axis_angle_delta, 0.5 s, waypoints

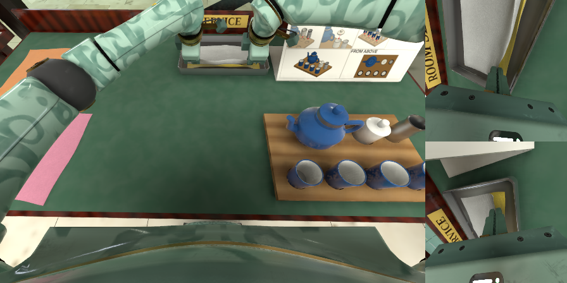R 691 -131 853, 41 -1 -91, -91 1 -41, 2. L 695 60 854, 43 1 -90, -90 2 -43, 2. Base. Head 0 63. Camera 189 0 1219, 45 0 -89, 0 -100 0

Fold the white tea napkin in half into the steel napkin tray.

right position: -0.3 -0.3 -0.2; gripper: 0.3
left position: -0.4 0.3 -0.1; gripper: 0.3
base: 0.0 0.0 0.0
